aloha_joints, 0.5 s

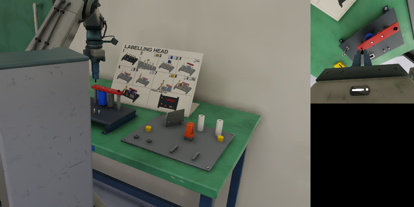R joints 59 44 26 72 -19 69 -116, 503 -429 159, 0 0 -100, -99 11 0, 9. Torso joints 532. Base. Camera -563 118 497, 72 -60 -36, -62 -78 5
[1.021, 0.760, 0.446, 1.253, -0.330, 1.197, -2.025, 0.08, 0.532, 0.000, 0.000, 0.000]

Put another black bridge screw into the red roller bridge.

[1.018, 0.768, 0.447, 1.252, -0.334, 1.192, -2.033, 0.00, 0.532, 0.000, 0.000, 0.000]
